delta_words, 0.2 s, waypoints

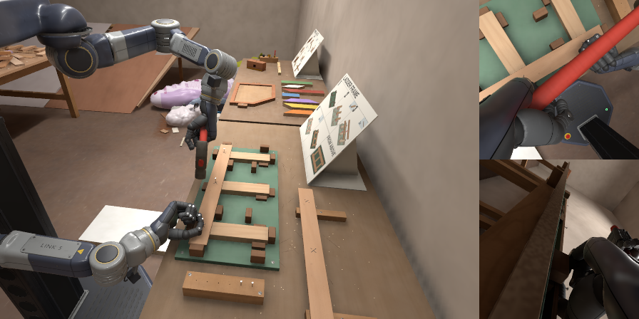R -73 526 509, 97 13 19, -18 -10 98, 0, tips 17 40 106, 19 51 108, 7 43 69, -10 41 62, -21 40 56. L -144 391 668, -81 54 -24, -59 -77 24, 0, tips 35 -65 102, 21 -42 64, 5 -40 64, -10 -37 60, -22 -34 57. Base. Camera 573, 2 55 84, 100 -3 0

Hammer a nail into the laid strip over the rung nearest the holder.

R down 1 tipaway 0t500502499i501497498m500500500r500500500l500500500 L up 1 tipnear 1t500499500i500499497m500499498r499493492l500493490 B500500500
